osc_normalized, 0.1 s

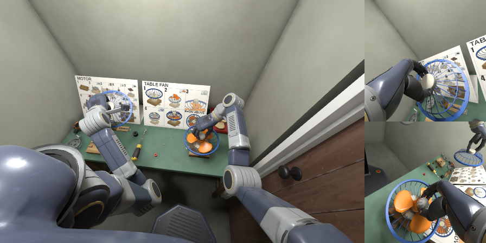R 497 31 150, 0 0 -100, -43 90 0, 26, tips 15 26 124, 24 66 125, 6 68 125, -11 43 55, -22 42 50. L 437 498 291, 42 34 -84, -57 -62 -54, 37, tips 15 -20 124, 23 -73 125, 6 -71 126, -10 -43 56, -22 -42 51. Base. Camera 106 23 740, 60 18 -78, 29 -96 0

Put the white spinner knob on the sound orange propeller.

[-0.004, 0.000, 0.000, -0.001, 0.005, -0.326, 0.77, 0.000, 0.000, 0.000, 0.000, 0.000, 0.000, 0.000, 0.000, 0.000, 0.000, 0.000, 0.000, 0.000, 0.000, 0.000, 0.000, 0.000, 0.000, 0.000, 0.000, 0.000, 0.54, 0.000, 0.000, 0.000, 0.000, 0.000, 0.000, 0.000, 0.000, 0.000, 0.000, 0.000, 0.000, 0.000, 0.000, 0.000, 0.000, 0.000, 0.000]
